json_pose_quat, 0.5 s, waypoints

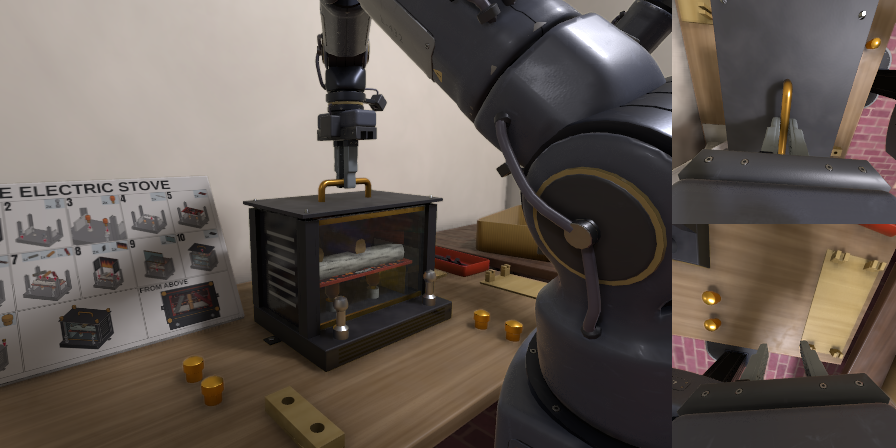R 320 -288 133, 0 0 -100, 28 -96 0, 45. L 543 31 260, 0 0 -100, -100 1 0, 11. Base. Camera -1 492 311, 77 -62 -18, -63 -78 -1
{"right": {"position": [0.320, -0.288, 0.133], "rotation": [0.001, 0.990, 0.142, 0.001], "gripper": 0.045}, "left": {"position": [0.543, 0.031, 0.260], "rotation": [0.001, 0.704, -0.711, 0.000], "gripper": 0.011}, "base": [0.000, 0.000, 0.000]}

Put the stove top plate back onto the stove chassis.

{"right": {"position": [0.320, -0.289, 0.133]}, "left": {"position": [0.543, 0.032, 0.256], "rotation": [0.003, 0.705, -0.709, -0.002], "gripper": 0.000}}
